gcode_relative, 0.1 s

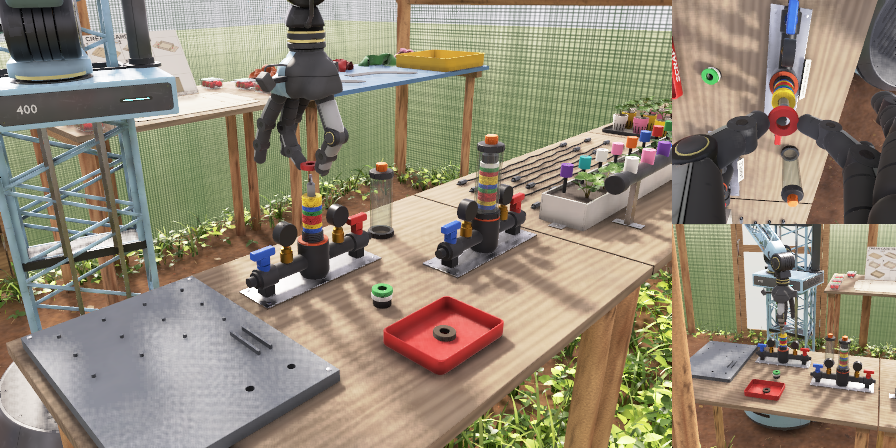R 587 356 199, 0 0 -100, -94 -34 0, 27, tips 0 -27 175, 30 95 176, 0 24 178, -30 94 176. Camera 1447 -19 459, -83 41 -37, 45 89 -2

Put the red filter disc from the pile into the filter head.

G91 G1 X0.0 Y0.0 Z-4.7 A0.0 B0.0 C0.0 S13.0
